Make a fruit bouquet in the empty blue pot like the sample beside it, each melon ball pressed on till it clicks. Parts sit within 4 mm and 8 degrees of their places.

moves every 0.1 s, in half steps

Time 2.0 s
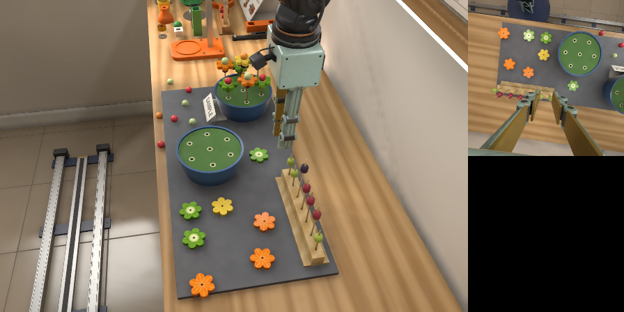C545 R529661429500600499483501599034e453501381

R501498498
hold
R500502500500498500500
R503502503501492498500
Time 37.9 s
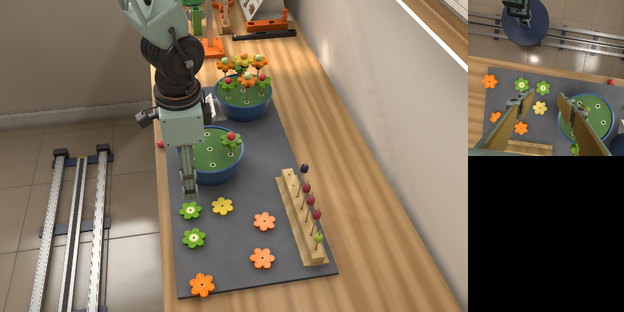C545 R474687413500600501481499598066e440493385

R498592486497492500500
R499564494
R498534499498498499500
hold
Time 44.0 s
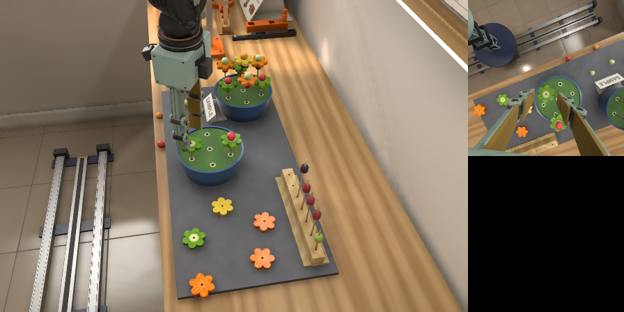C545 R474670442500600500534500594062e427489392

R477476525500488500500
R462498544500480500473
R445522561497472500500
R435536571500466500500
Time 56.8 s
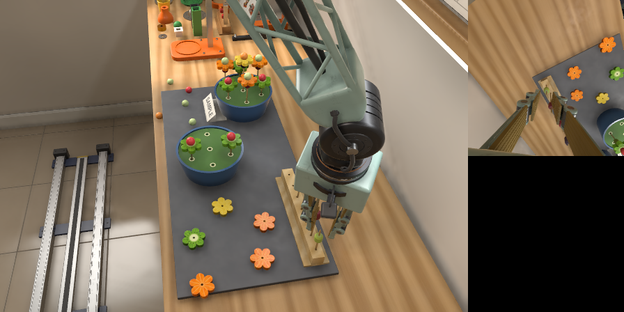C545 R546677378508598519410499543034e469501346

R499498502
hold
hold
R499528502
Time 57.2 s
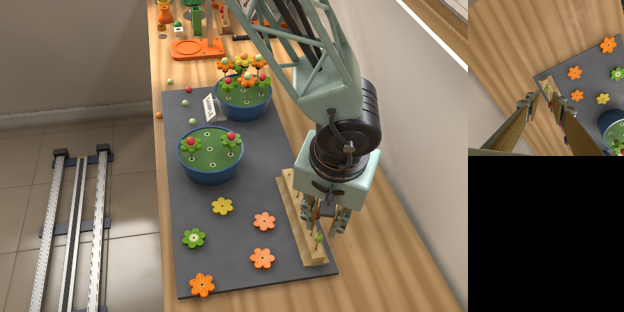C545 R546677378509598519410500543034e468501346

R499554502
R500560500
R498542499
R500520500
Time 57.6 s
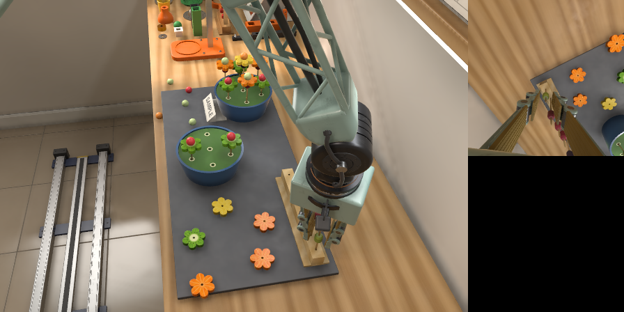C545 R546687379509598519410500543034e474507347

hold
hold
R500500500500500500481
hold
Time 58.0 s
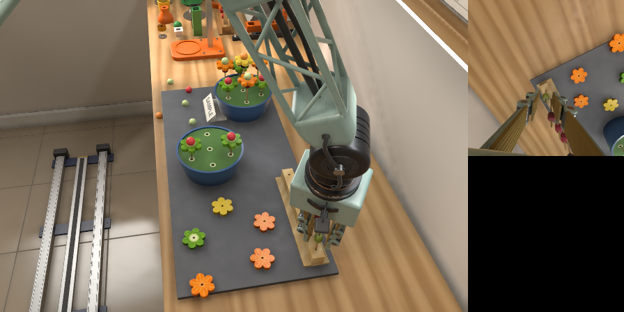C545 R546688379509598519410500543034e475507348

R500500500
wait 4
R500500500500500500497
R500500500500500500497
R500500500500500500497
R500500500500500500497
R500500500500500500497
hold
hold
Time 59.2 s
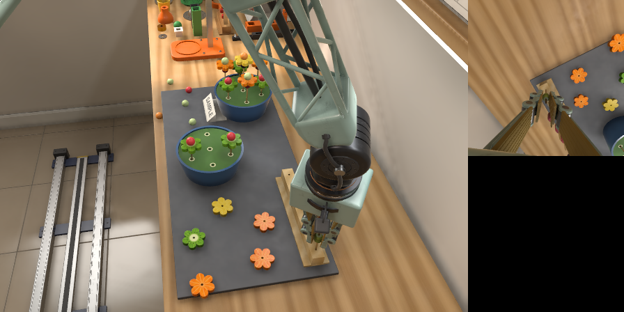C545 R546688379509598519410500543017e475507348

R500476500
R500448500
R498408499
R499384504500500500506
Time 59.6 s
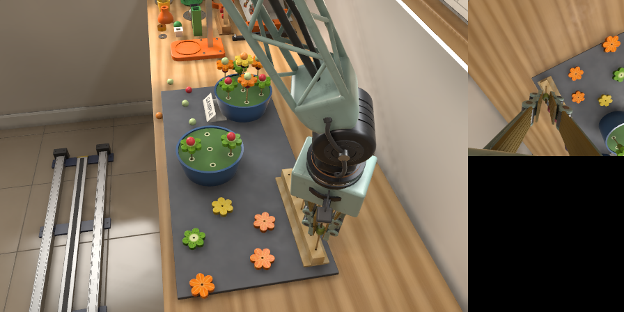C545 R546681379509598519410500543018e468501346

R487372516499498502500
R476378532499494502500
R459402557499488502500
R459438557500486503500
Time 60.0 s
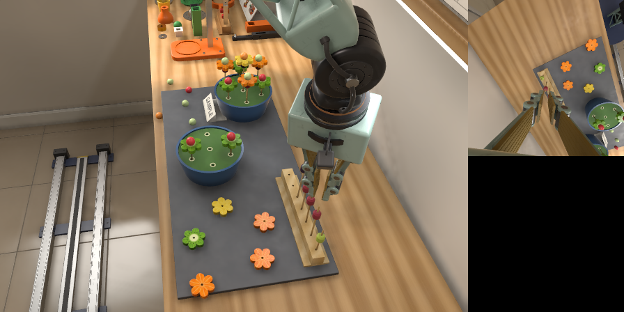C545 R541652385509598519408501539014e452487346

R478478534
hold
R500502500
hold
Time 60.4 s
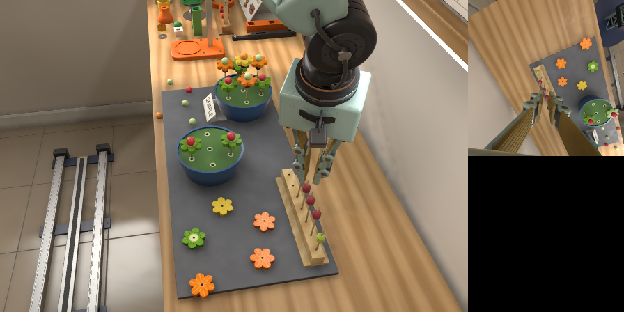C545 R538649390508598519407500536014e449486348

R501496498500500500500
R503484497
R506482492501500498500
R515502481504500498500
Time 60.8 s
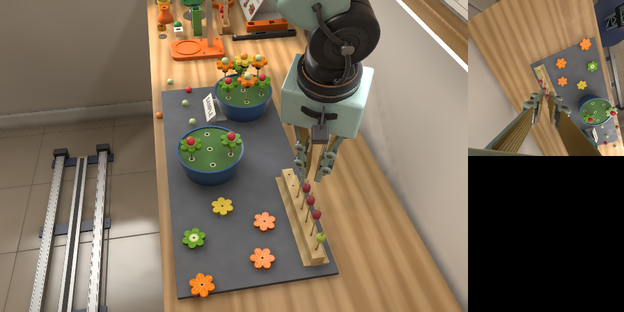C545 R539647389508598519407501536014e448485347

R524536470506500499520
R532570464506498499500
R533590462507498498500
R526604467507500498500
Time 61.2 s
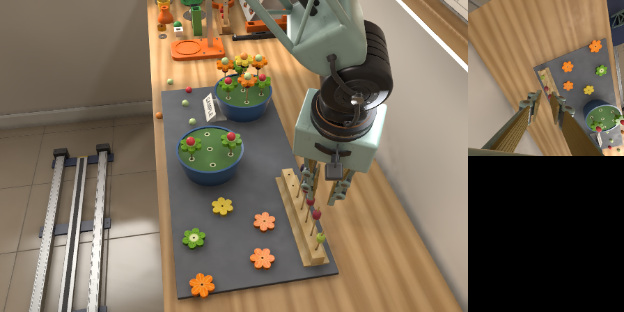C545 R545659382508597524406499535033e458492343

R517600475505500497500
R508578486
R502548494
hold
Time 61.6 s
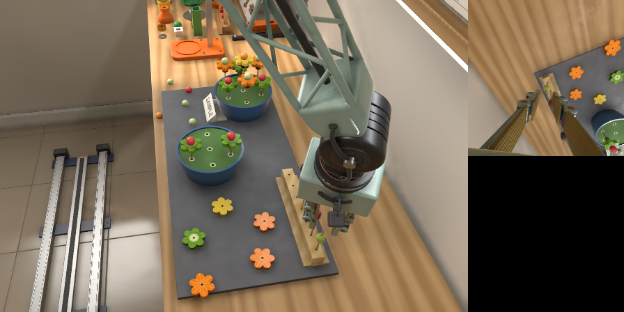C545 R547676378509596526406499534034e470501342

R500504500
hold
hold
R500528503
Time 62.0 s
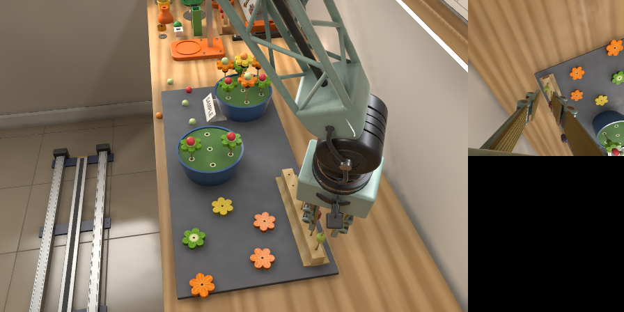C545 R547677378509596526406500535034e470501342

R499552502
R502560501
R498542499
R500522500
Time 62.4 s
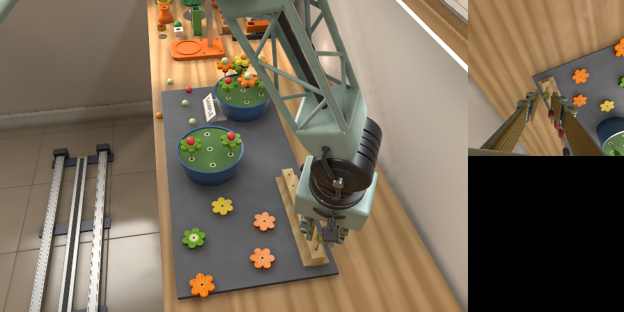C545 R547687378509596526406500535034e476507344

hold
R498500499
R498498499500500500481
R500500500
